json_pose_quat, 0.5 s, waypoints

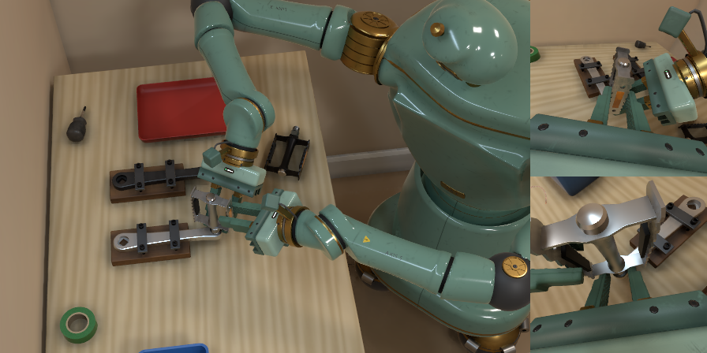R 615 -259 844, 68 16 -72, 24 -97 1, 27. L 616 -224 905, 18 -91 -38, -98 -19 0, 23. Camera 1229 377 2216, -44 -37 -81, -62 78 -2
{"right": {"position": [0.615, -0.259, 0.844], "rotation": [0.038, -0.920, -0.114, -0.372], "gripper": 0.027}, "left": {"position": [0.616, -0.224, 0.905], "rotation": [0.354, 0.641, -0.529, 0.429], "gripper": 0.023}}

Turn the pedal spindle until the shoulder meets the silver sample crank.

{"right": {"position": [0.618, -0.266, 0.846], "rotation": [0.135, -0.862, -0.343, -0.348]}, "left": {"position": [0.599, -0.233, 0.906], "rotation": [0.302, 0.702, -0.446, 0.466], "gripper": 0.020}}
